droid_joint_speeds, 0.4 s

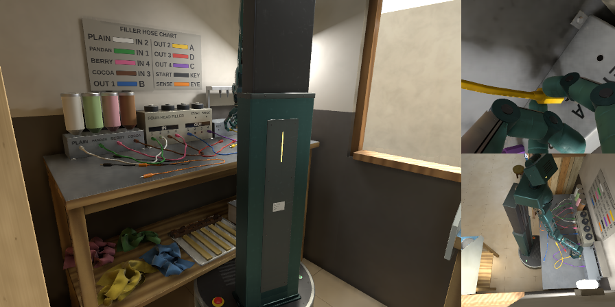R joints 16 17 69 -5 -92 -36, 518 -90 45, 50 18 -85, 80 28 53, 22, tips 0 29 106, 12 7 149, -13 8 150. Torso joints 792. Base. Camera -889 458 298, 90 -35 -25, -36 -93 1

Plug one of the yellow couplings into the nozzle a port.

[0.06, 0.14, -0.22, 0.13, -0.02, -0.07, 0.95, 0.000, 0.000, 0.000, 0.000, 0.000, 0.000, 0.000, 0.000, 0.000, 0.000, 0.000, 0.000, 0.000]
